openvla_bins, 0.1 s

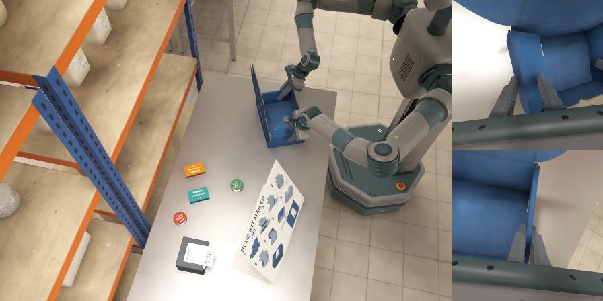R 265 -271 1997, -45 53 72, -17 -84 51, 9. L 290 -75 1836, -19 23 95, -11 -97 21, 41. Base. Camera 1626, -5 -51 -86

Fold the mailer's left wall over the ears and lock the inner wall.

128 128 128 128 128 128 13 131 131 135 110 114 131 79 128 128 128
